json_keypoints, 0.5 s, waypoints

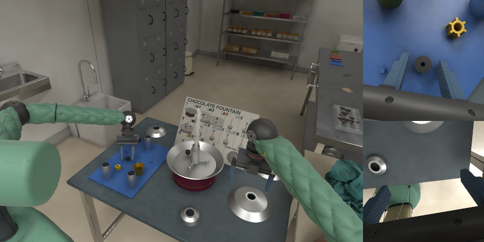R 553 -440 273, 0 0 -100, 0 -100 0, 110. L 732 185 26, -46 -19 -87, -39 92 0, 45. Base. Camera -77 -417 885, 79 29 -54, 36 -93 3
{"right": {"points": [553.2, -440.2, 393.3, 553.0, -375.2, 273.3, 552.9, -505.2, 273.3]}, "left": {"points": [787.2, 208.6, 129.7, 719.6, 215.0, 25.7, 744.6, 155.5, 25.8]}, "base": [0.0, 0.0, 0.000]}

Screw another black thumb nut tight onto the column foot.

{"right": {"points": [553.2, -440.0, 393.4, 553.0, -375.1, 273.3, 553.0, -505.1, 273.4]}, "left": {"points": [787.1, 207.5, 135.9, 728.1, 193.5, 31.9, 735.8, 175.1, 32.0]}, "base": [0.0, -0.1, 0.000]}
